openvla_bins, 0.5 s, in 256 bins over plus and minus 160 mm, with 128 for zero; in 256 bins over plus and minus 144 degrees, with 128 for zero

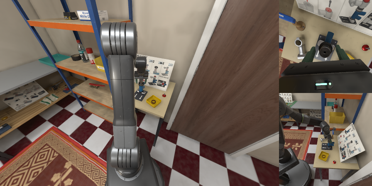R 15 -99 838, 1 50 86, 100 1 -2, 66. Base. Camera 624, 0 -74 -67

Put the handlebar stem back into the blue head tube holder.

96 84 98 130 129 128 154 128 128 128
